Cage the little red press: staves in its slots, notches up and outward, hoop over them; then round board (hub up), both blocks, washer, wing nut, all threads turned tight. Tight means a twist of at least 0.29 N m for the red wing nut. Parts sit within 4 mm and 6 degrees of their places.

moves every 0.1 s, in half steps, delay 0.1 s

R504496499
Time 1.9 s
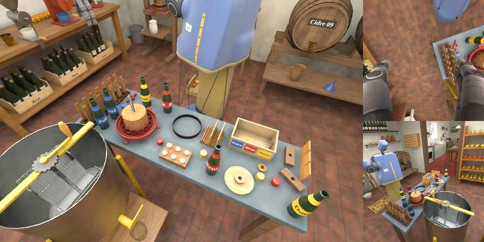C548 R365590533500600500566500425152t500408677i515590678m485590678e409490635

B500501503
B500505513
R504498499 B499511525
B499516537
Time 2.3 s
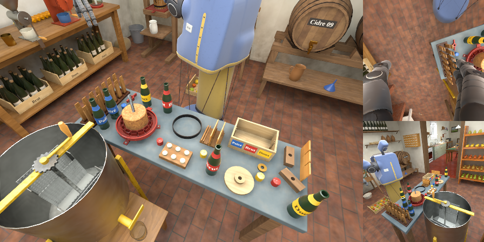C548 R367590528501600499568499427152t500408677i515590678m485590678e409490632

B499520548
B498524557
B497527564
B497530570
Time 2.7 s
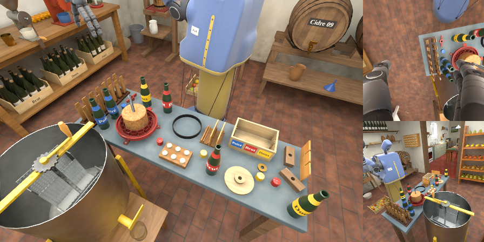C548 R383590492501600500579499438152t500408677i515590678m485590678e407490605

B497531574
B497532577
B497532576
B498531572
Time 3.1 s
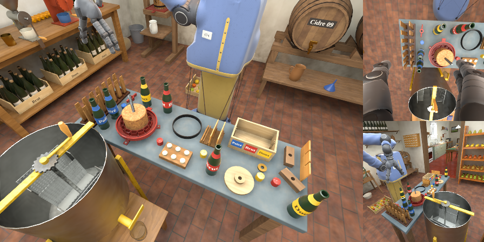C548 R414590447501600500590500457152t500408677i515590678m485590678e412490563

B498529568
B498525560
B498521551
B499517541
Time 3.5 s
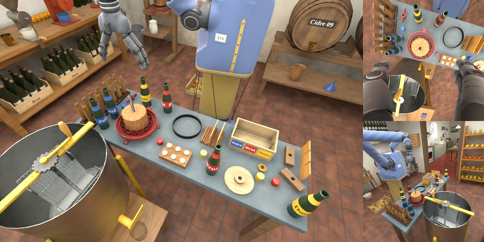C548 R449590414500600500597500476152t500408677i515590678m485590678e425490526

B499513530
B499507517
hold
hold
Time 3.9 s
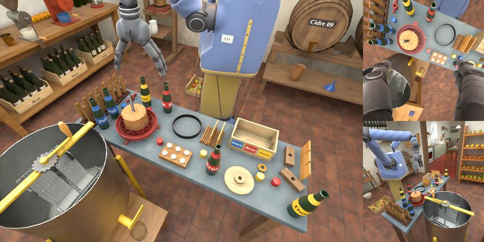C548 R465590403500600500599500483152t500408677i515590678m485590678e434490510

hold
hold
hold
R499476503t500507500i500494500m500494500
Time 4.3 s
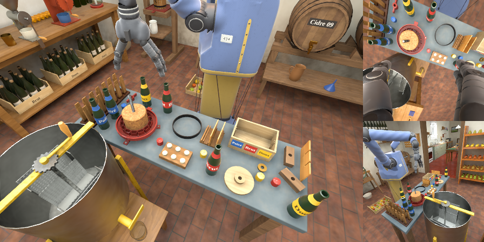C548 R464590403501600500599499483152t500408677i515590678m485590678e434490510

R488460508500502500500t500512500i500488500m500488500
R469472514t500511500i500489500m500489500e502492520
R449494518500502500500t500509499i500490499m500490499e506488525
R439508520500504500500t500507499i500489499m500489499e498496526
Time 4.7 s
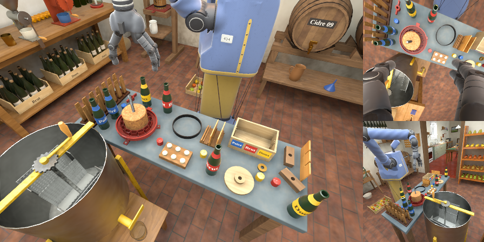C548 R457585406501600500598499482134t500421677i515577678m485577678e435487515

R441512519t500506500i500489500m500489500
R443516518500504500500t500506500i500488500m500488500
R443518518t500507500i500487500m500487500
R443520518499504503500t500508500i500488500m500488500
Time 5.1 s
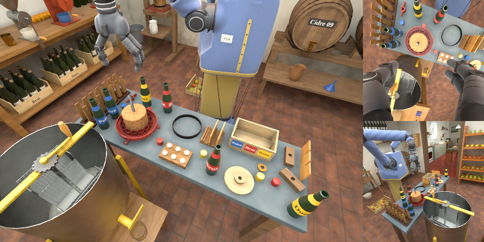C548 R445589409502600500598498480114t500428677i515565678m485565678e432489519

R445520520499504503500t500508500i500488500m500488500
R445520520501504502500t500508500i500488500m500488500e483516514
R445522518500504500500t500509500i500488500m500488500e499498511
R447522517500504500500t500509500i500488500m500488500e499500511
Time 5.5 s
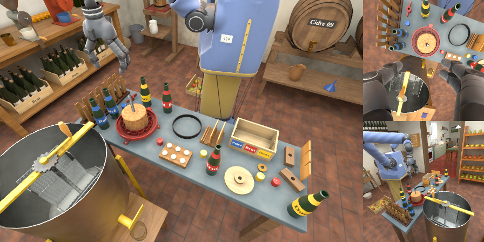C548 R430595413502600500597498476087t500439677i515548678m485548678e428492524

R445522520501504502500t500510500i500488500m500488500
R445524520501504502500t500510500i500488500m500488500
R445524518500506500500t500511500i500488500m500488500
R445526518t500512500i500488500m500488500
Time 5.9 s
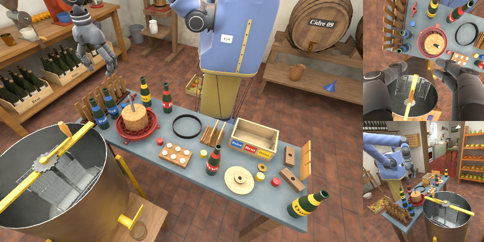C548 R417601416502600500596498473061t500451677i515534678m485534678e425495527

R445526518499504503500t500512500i500488500m500488500
R447524519499504503500t500512500i500489500m500489500
R447524519500506500500t500512500i500495500m500495500
R447526517500506500500t500512500i500496500m500496500
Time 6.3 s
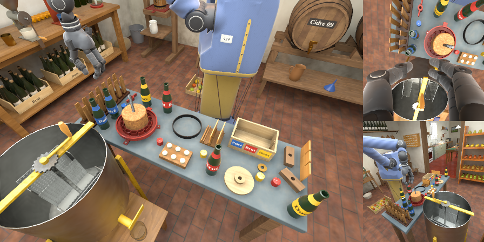C548 R404607420503600500595497470033t500466677i515522678m485522678e421500529

R447530517t500512500
R449528517499504503500t500503499i500496499m500496499
R449528517498506501500t500510496i500490497m500490497
R447530519t500503499i500498499m500498499
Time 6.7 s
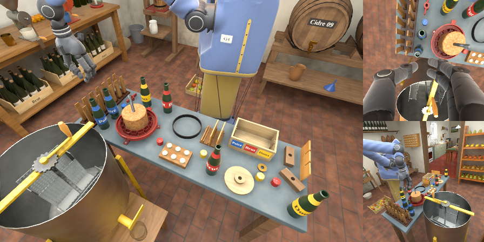C548 R394613423503600499594497467022t500475676i515519678m485519678e418504531

R447530517501504502500t500510497i500495498m500495498
R451530516501504502500t500498502i500505502m500505502
R451532516500504500500t500498502
R451532518500504500500i500505502m500505502
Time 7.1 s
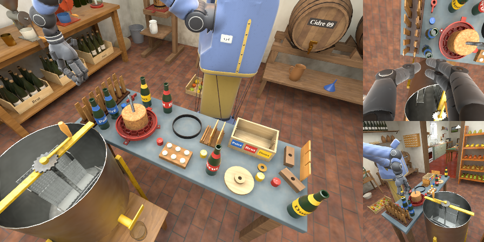C548 R380622427503600499593497464016t500480676i515518678m485518678e413511531

R451534518499504503500t500499501
R452536515499504503500
R454538515500504500500
R456540514500504500500
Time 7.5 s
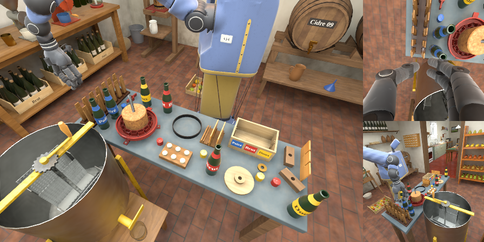C548 R369631430503600499592496461019t500478677i515520678m485520678e409516530

R460544513
R468548512499504503500
R478554511
R489552506
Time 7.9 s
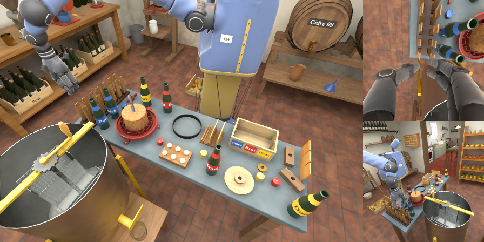C548 R361641432503600499591497459019t500478677i515520678m485520678e407521530

R499542503500502500500
R504524501
hold
hold
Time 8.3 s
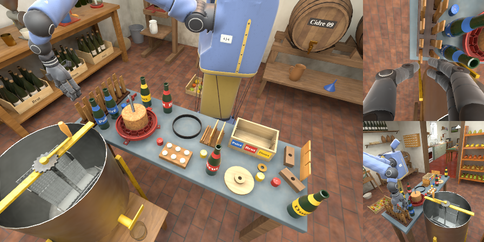C548 R360649432503600499591497458019t500478677i515520678m485520678e404526529

R503494503
hold
hold
hold
R506492500
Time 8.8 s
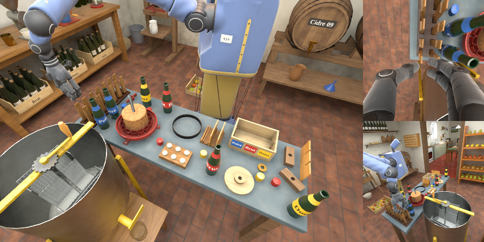C548 R360649432503600499591497458019t500478677i515520678m485520678e404526529

hold
hold
hold
R496516508
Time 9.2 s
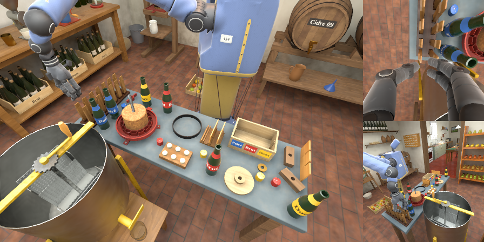C548 R361648432503600499591497458019t500478677i515520678m485520678e404526529

R491538511498500501500
R492550509
R499552504
R503548501
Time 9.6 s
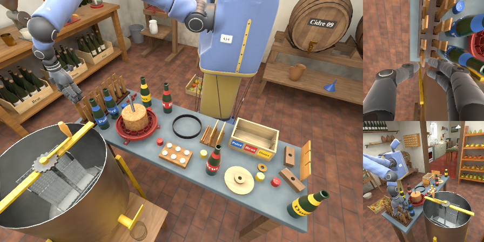C548 R359657433503600498591496458019t500478677i515520678m485520678e402530530

R504538501
R503526503
R503516501
R503506501
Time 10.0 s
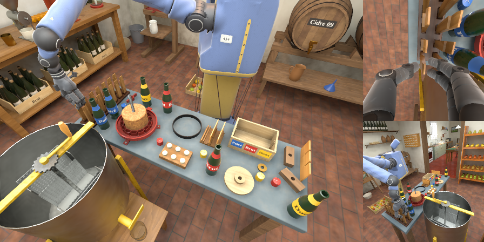C548 R359666433503600499591497458019t500478677i515520678m485520678e400535529

hold
hold
Rt500504500i500495500m500496500
Rt500505500m500495500
Rt500505500i500494500m500495500
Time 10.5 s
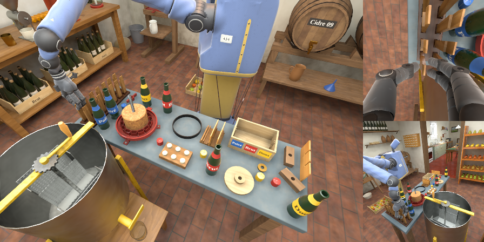C548 R359667433503600498591497458018t500479677i515519678m485519678e399536529

Rt500505500i500494500m500494500
Rt500505500i500495500m500495500
Rt500505500i500494500m500494500
Rt500501499i500498499m500498499
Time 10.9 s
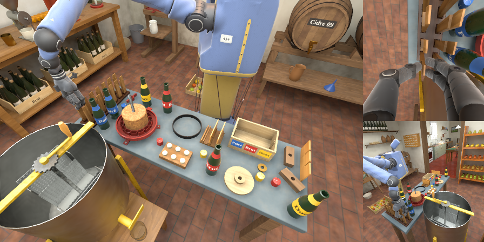C548 R359667433503600498591497458005t500485677i515513679m485513679e399536529

Rt500504498i500496498m500496498
Rt500507496i500494497m500495497
Rt500509496
R503490501m500494498
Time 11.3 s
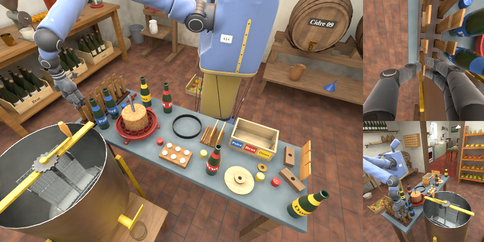C548 R359667433503600498591497458004t500486676i515511678m485512678e399536529

R503470501t500508497
R503444501500498500500i500494497
R505418503500486500500
R503402503500472500500
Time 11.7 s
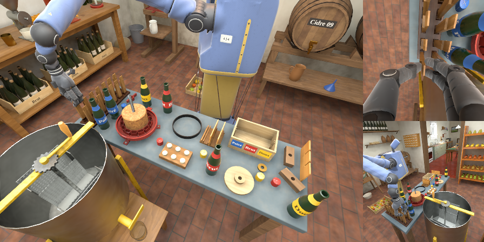C548 R359659433503600498591496460003t500486676i515511678m485512678e401533530

R503384501500456500500
R507374502503442501500
R529376499503432501500
R556390497503428501500
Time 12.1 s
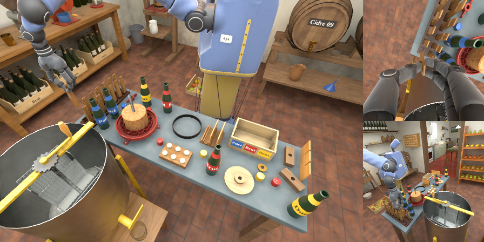C548 R360634433503600499600497496003t500486676i515511678m485512678e409517529

R581406497500424500500
R597422496500420500500
R606434495500418500500
R609442492502418499500e530464509
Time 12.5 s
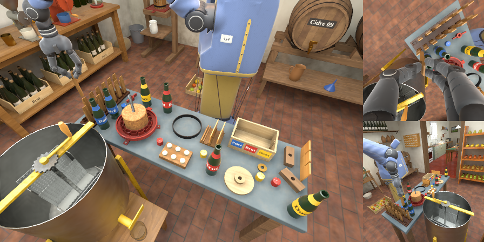C548 R378615432502600501585498553003t500486676i515511678m485512678e422498530

R607450493502420499500e504494518
R605460494499420498500e507492517
R605464494499420498500e506494513
R609464494501418497500e510488505
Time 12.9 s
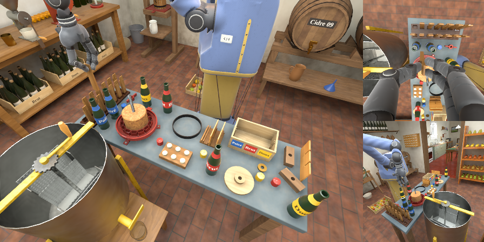C548 R401605430500600502539499592003t500486676i515511678m485512678e428491535

R611472494501418497500e501498504
R613478491499420498500e501500502
R611486492499418498500e508492498
R613492493499418498500e493506492
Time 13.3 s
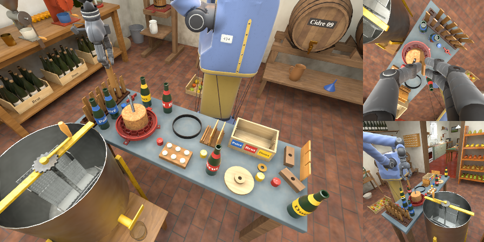C548 R425599429499600502477498597003t500486676i515511678m485512678e431489537

R615504492499420498500e487512485
R613518493501420496500e493508477
R613536493501418496500e476526466
R607560493499418496500e469536455
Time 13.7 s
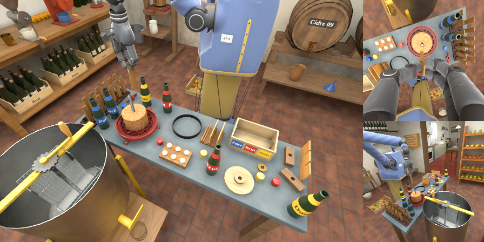C548 R450602427498600501425498566003t500486676i515511678m485512678e432487534

R584586494499422496500e475530449
R564604496499426496500e477532442
R539608498499434496500e472540446
R519608500499442496500e470546451
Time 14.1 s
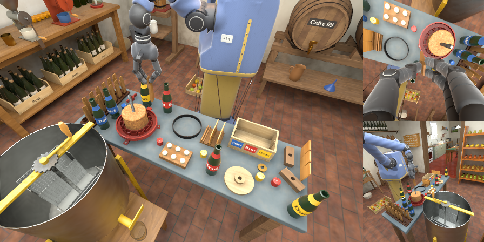C548 R467622426498600501401498513003t500486676i515511678m485512678e429492522

R507596502499454496500e469546457
R503582501499464498500
R503564501497478499500
R504546501497488499500
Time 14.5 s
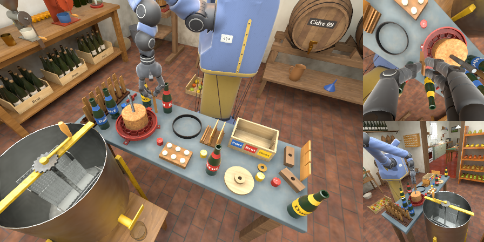C548 R468642426499600501402500480003t500486676i515511678m485512678e425499511

R503522501
hold
hold
hold
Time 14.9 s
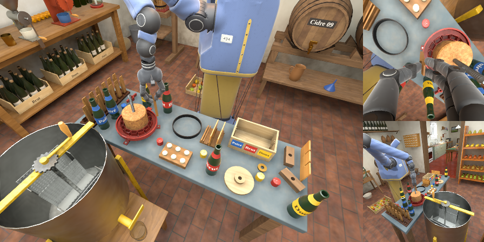C548 R468647426500600500403500477003t500486676i515511678m485512678e423502508

R486502496503500501500
R469508489504502501500
R465510488
R470510493
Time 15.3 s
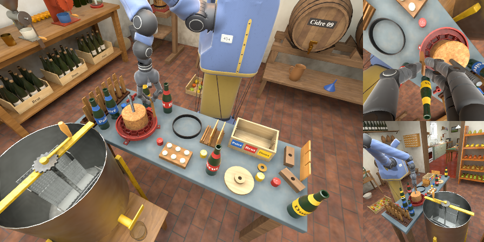C548 R463649424500600502402500478003t500486676i515511678m485512678e423503506

R479506499
R485504500
R493504498
R497506499
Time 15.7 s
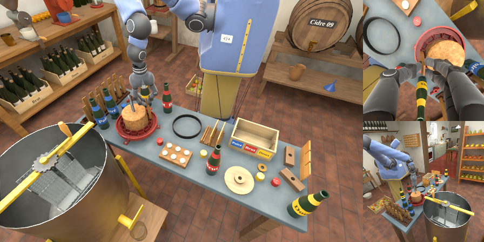C548 R458651423500600502402500478003t500486676i515511678m485512678e422505506

R500506500
R503506501i500495498m500493497
R503510503
R503512503
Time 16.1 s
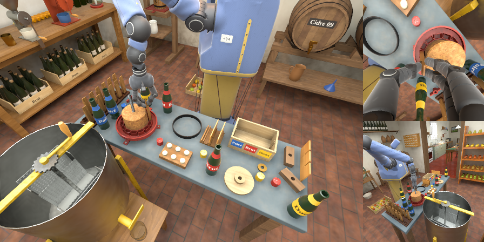C548 R458653423500600502402500478003t500486676i515512678m485512678e421505506

R505514503
R505516503499500503500
R504514501
R504510501
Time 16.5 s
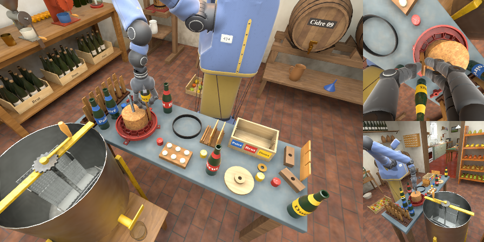C548 R458657423499600502402499478003t500486676i515512678m485511678e421507503

hold
R503500503
hold
hold
